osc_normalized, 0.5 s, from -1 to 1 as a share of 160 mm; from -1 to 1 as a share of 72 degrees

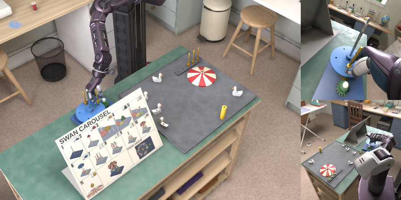R 82 -781 891, 32 -17 -93, -51 -86 -2, 3, tips 13 29 105, 13 51 105, 6 37 54, -8 35 48, -18 35 44. Base. Camera 770 -1786 2197, -26 62 -74, 92 39 0

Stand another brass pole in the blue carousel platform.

[-0.011, 0.008, -0.010, -0.043, 0.046, 0.000, 1.00, 0.000, 0.000, 0.000, 0.000, 0.000, 0.000, 0.000, 0.000, 0.000, 0.000, 0.000, 0.000, 0.000, 0.000, 0.000, 0.000, 0.000, 0.000]
